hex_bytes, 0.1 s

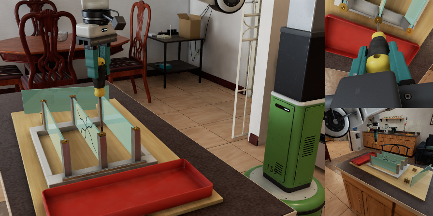R -160 239 905, -1 100 1, 56 0 83, 31. Base. Camera 551, 0 35 94, 100 -1 0

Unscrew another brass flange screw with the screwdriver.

7FF80782B7FE7FA8D7C47800800800
